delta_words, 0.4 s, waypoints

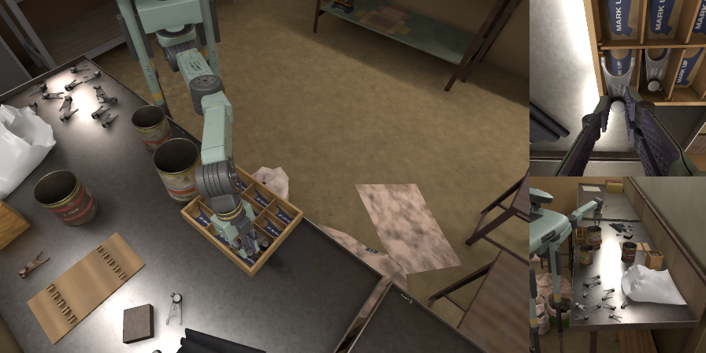R -51 750 298, 21 95 -21, 67 2 74, 19. Base. Camera 840, -1 82 57, 100 1 0

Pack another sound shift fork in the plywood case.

R right 2 down 12 close 9 B500500499
